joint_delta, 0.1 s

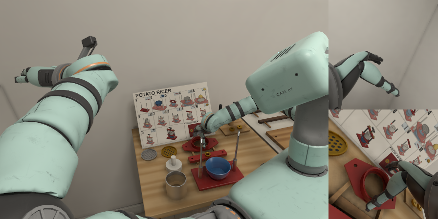R joints 80 53 -91 96 64 -77 120, 573 -208 47, 2 -1 -100, 94 -34 2, 81, tips 13 -18 99, 18 100 98, 4 100 99. L joints 20 138 13 116 86 -72 172, 486 364 576, 92 -13 -36, -21 -96 -20, 81, tips 13 10 103, 18 -89 104, 3 -89 105. Torso joints 260. Base. Camera -83 376 745, 75 -44 -50, -54 -84 -7

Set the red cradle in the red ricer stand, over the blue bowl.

R487492498490482509503500t500498499i500496503m500495503
